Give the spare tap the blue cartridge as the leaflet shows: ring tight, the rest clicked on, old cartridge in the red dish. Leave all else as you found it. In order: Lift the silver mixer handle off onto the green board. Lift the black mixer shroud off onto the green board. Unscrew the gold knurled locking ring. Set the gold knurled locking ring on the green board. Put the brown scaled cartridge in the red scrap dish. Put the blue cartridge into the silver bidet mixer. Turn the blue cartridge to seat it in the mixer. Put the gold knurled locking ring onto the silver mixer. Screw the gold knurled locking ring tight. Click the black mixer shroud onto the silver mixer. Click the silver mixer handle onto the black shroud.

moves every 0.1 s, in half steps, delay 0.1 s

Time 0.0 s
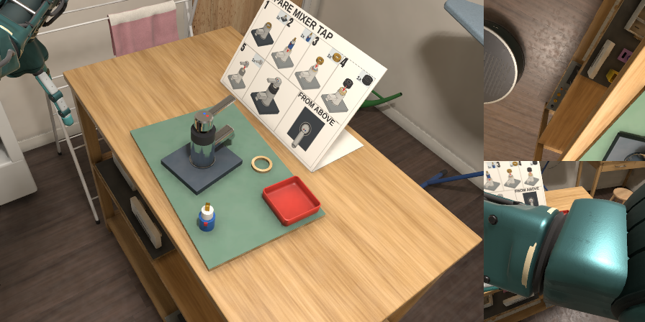C548 R410647412500600500585500553148t500416653i573542653m427542653e420583356

hold
R509502499500506500500t500506500i495497500m505497500
R523506499498516499500t500512500i490494500m510494500
R540510498498526499500i490494500m510494500
R551510497499532497500t500509500i491495500m509495500
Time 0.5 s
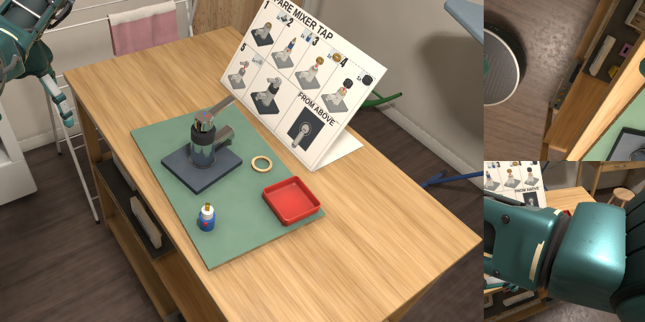C548 R413647412500600499589500546134t500424653i565538653m435538653e421585355

R557512493497536497500t500506500i491495500m509495500
R557510491496538499500t500505500i491495500m509495500
R558508489498538499500t500505500i491495500m509495500
R559506487499538497500t500507500i491495500m509495500
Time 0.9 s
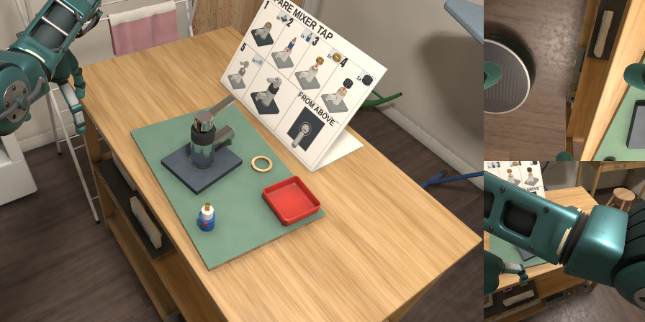C548 R425649411501600497598500522113t500433653i555532653m445532653e428592352

R559506485499536497500t500508500i490495500m509495500
R558504483499536497500t500508500i490494500m510494500
R557504478498538499500t500508500i490494500m510494500
R556502476498538499500t500508500i490494500m510494500
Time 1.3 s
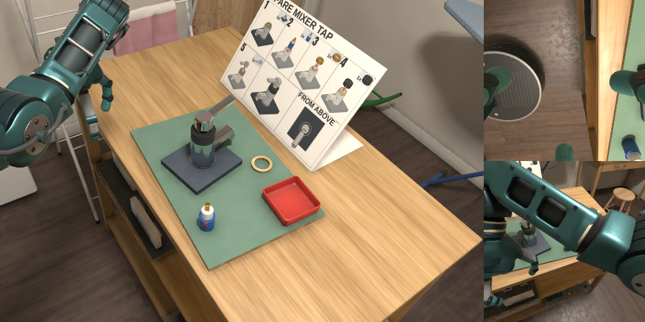C548 R437650407502600496600498495090t500442653i544525653m456526653e434600347

R557502472499538497500t500508500i496497500m504497500
R557500472499536497500t500508500i495497500m505497500
R556498469499536497500t500511500
R554498467499538497500t500504499i493496498m507496498
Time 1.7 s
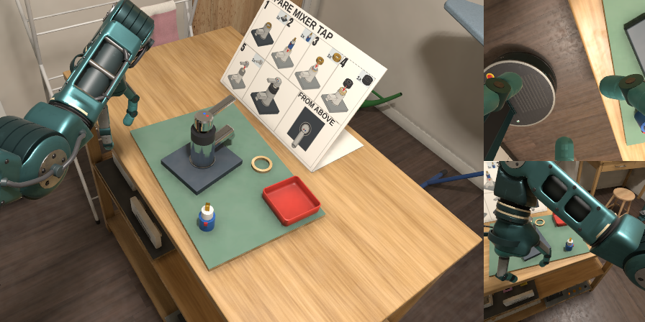C548 R449651402501600494595497468072t500452653i537521653m463521653e440607340

R553498464499538497500t500514497i480489494m520488494
R553496464498538499500t500503500i501500500m499500500
R553496464500536500500m495503501
R552496462501536498500
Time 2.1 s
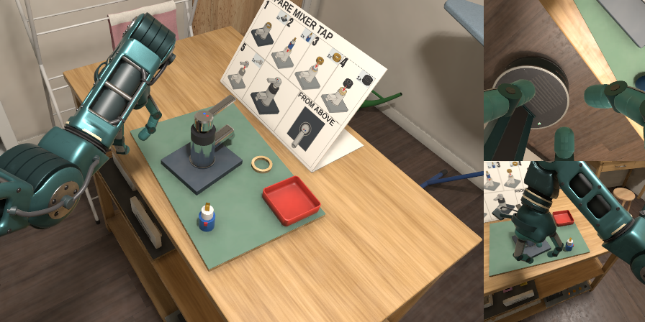C548 R460650394500600493582496443051t500462652i527516651m473516651e445613334

R551496459501538498500
R549496459501538498500
R548494461501536498500
R549494459501536498500
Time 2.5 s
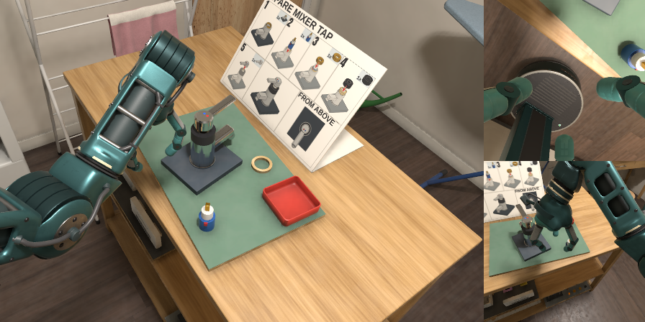C548 R471649386499600494564496423064t500460653i535520653m465520652e448618327

R547494458501538498500
R545494457501538498500
R545494456501536498500
R545494456503536499500
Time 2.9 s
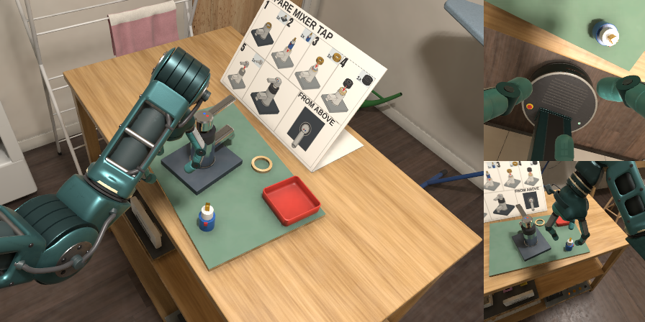C548 R480648377499600495541496409064t500460653i535520653m465520652e451621320

R544494455503538499500
R544494455503538497500
R542492454503536497500
R540494454503536499500
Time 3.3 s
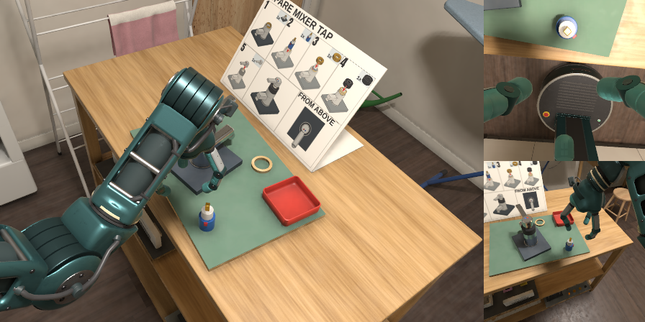C548 R490646368499600498515498401064t500460653i535520653m465520652e453625314

R536494459501534498500
R530496463501528498500
R520496477501518498500
R509498490
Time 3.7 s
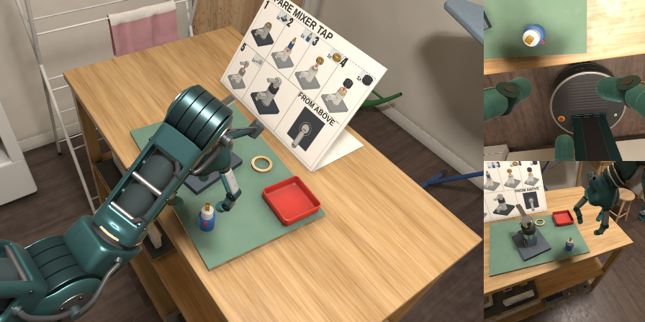C548 R497645359500600500493500400064t500460653i535520653m465520652e455627309

hold
hold
hold
B504500504
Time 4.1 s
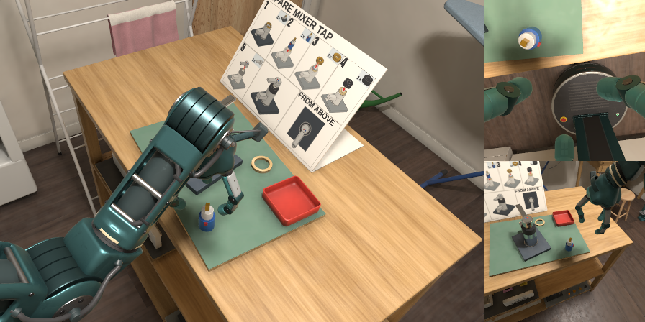C548 R497645359500600500491500400064t500460653i535520653m465520652e455627308

B515500515
B530501530
R504504508 B544502545
R507508511 B553503555
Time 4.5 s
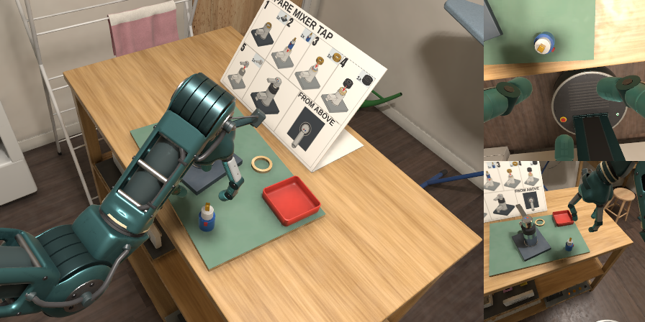C548 R497644368501600500497500400064t500460653i535520653m465520652e458627313

B560503560
B562503561
B559503559
R496498499 B552503554
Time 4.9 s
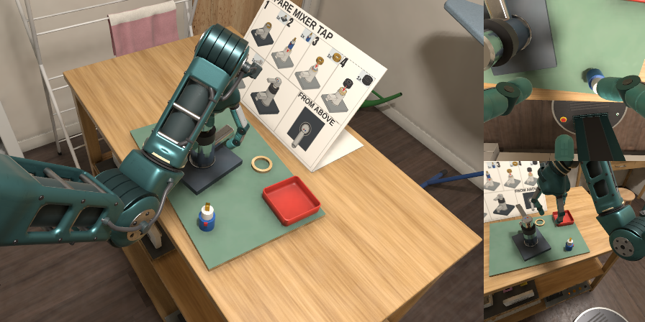C548 R499645400500600500514500401064t500460653i535520653m465520652e468627337

B541502542
B528501527
B513501512
R499494491
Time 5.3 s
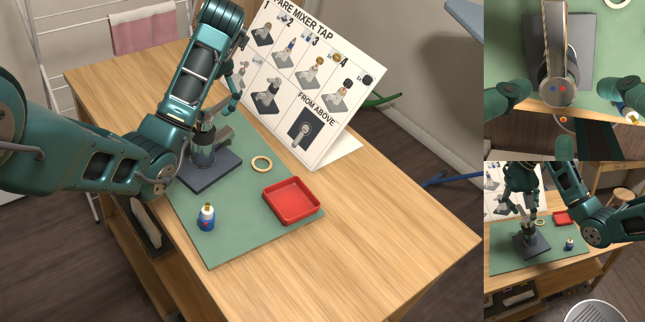C548 R496646420500600499525499403064t500460653i535520653m465520652e472627356

hold
hold
hold
hold
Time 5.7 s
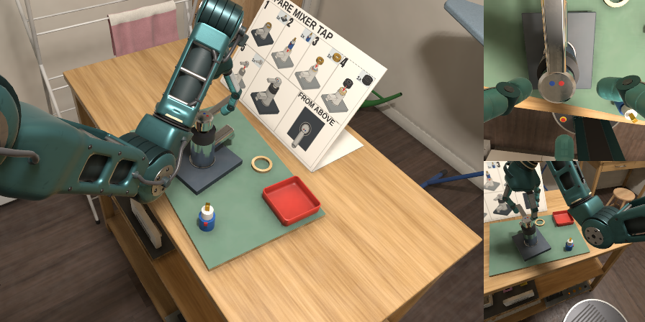C548 R495645419500600500525500403064t500460653i535520653m465520652e473627357

hold
hold
hold
B500500500
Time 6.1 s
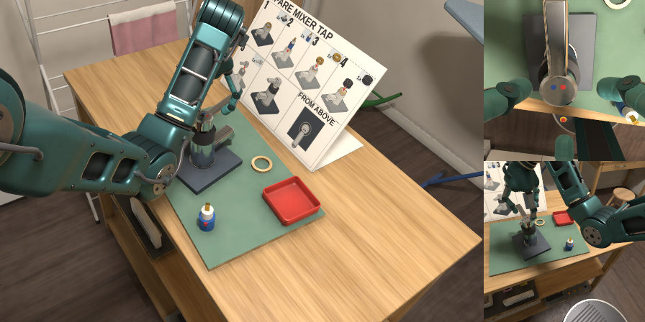C548 R495645419500600500525500403064t500460653i535520653m465520652e473627357

R500502500
Re495492494
Re495484490
R500500500e493480487
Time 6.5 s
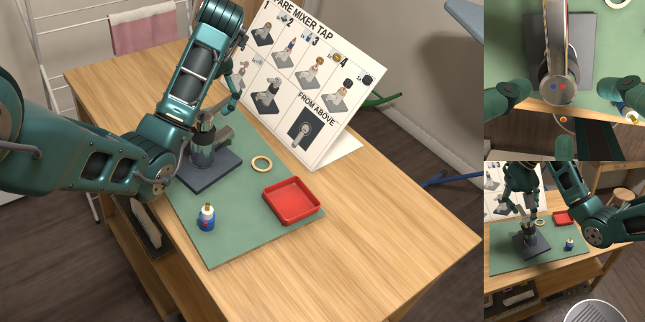C548 R495645419500600500525500403064t500460653i535520653m465520652e472627356

Re492480487
Re492476485
Re490472484
Re490470484
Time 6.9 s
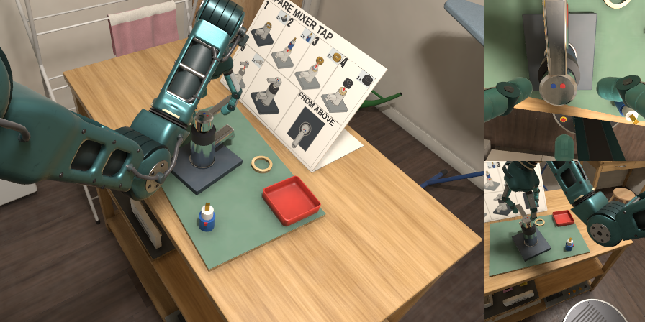C548 R495645419500600500525500403064t500460653i535520653m465520652e471622354

Re490470484
Re492470485
Re492470487
Re493472487
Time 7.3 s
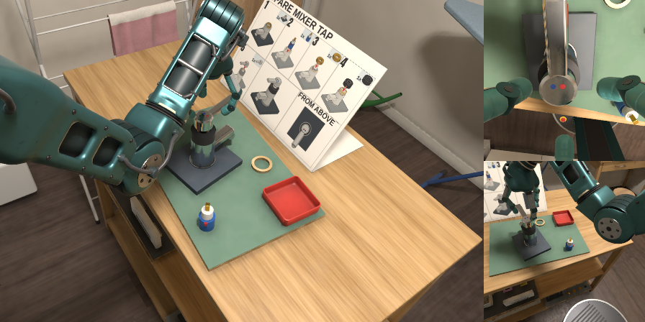C548 R495645419500600500525500403064t500460653i535520653m465520652e469615351

R500500500e495476490
Re496480492
R500498500
Re499492497
